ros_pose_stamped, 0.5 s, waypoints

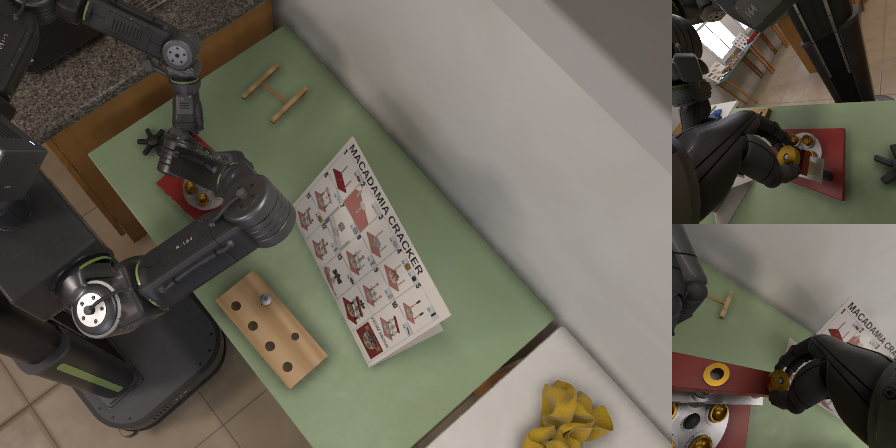R 430 -64 167, -1 1 -100, 93 -37 -1, 22, tips 11 21 104, 21 56 105, 5 56 105, -9 36 47, -18 35 42. L 418 81 167, 0 0 -100, 67 75 0, 21, tips 13 -23 104, 21 -55 105, 6 -57 105, -8 -35 47, -18 -35 42. Base. Camera 155 -612 1550, 25 21 -94, 74 -67 4
right_pose: {position: {x: 0.4301, y: -0.0640, z: 0.1674}, orientation: {x: -0.829, y: -0.559, z: 0.000, w: 0.006}}
right_gripper: {position: 0.0219}
right_thumb: {thumb_x: 0.0111, thumb_y: 0.0215, thumb_z: 0.1039}
right_index: {index_x: 0.0208, index_y: 0.0558, index_z: 0.1051}
right_middle: {middle_x: 0.0049, middle_y: 0.0562, middle_z: 0.1050}
right_ring: {ring_x: -0.0086, ring_y: 0.0362, ring_z: 0.0469}
right_little: {little_x: -0.0183, little_y: 0.0351, little_z: 0.0424}
left_pose: {position: {x: 0.4178, y: 0.0810, z: 0.1669}, orientation: {x: 0.357, y: 0.934, z: 0.000, w: 0.001}}
left_gripper: {position: 0.0211}
left_thumb: {thumb_x: 0.0133, thumb_y: -0.0228, thumb_z: 0.1042}
left_index: {index_x: 0.0208, index_y: -0.0555, index_z: 0.1054}
left_middle: {middle_x: 0.0059, middle_y: -0.0575, middle_z: 0.1048}
left_ring: {ring_x: -0.0083, ring_y: -0.0355, ring_z: 0.0468}
left_little: {little_x: -0.0184, little_y: -0.0353, little_z: 0.0424}
base: {forward: 0.0000, left: 0.0000, turn_left: 0.000}

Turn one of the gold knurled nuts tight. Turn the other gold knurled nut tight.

right_pose: {position: {x: 0.4302, y: -0.0636, z: 0.1681}, orientation: {x: -0.832, y: -0.555, z: 0.000, w: -0.001}}
right_gripper: {position: 0.0073}
right_thumb: {thumb_x: 0.0149, thumb_y: 0.0336, thumb_z: 0.1009}
right_index: {index_x: 0.0188, index_y: 0.0498, index_z: 0.1031}
right_middle: {middle_x: 0.0048, middle_y: 0.0510, middle_z: 0.1025}
right_ring: {ring_x: -0.0091, ring_y: 0.0357, ring_z: 0.0465}
right_little: {little_x: -0.0177, little_y: 0.0343, little_z: 0.0432}
left_pose: {position: {x: 0.4180, y: 0.0800, z: 0.1673}, orientation: {x: 0.361, y: 0.932, z: -0.001, w: -0.001}}
left_gripper: {position: 0.0062}
left_thumb: {thumb_x: 0.0110, thumb_y: -0.0345, thumb_z: 0.1013}
left_index: {index_x: 0.0194, index_y: -0.0483, index_z: 0.1038}
left_middle: {middle_x: 0.0054, middle_y: -0.0500, middle_z: 0.1021}
left_ring: {ring_x: -0.0082, ring_y: -0.0365, ring_z: 0.0467}
left_little: {little_x: -0.0181, little_y: -0.0353, little_z: 0.0423}
base: {forward: 0.0001, left: -0.0001, turn_left: 0.000}
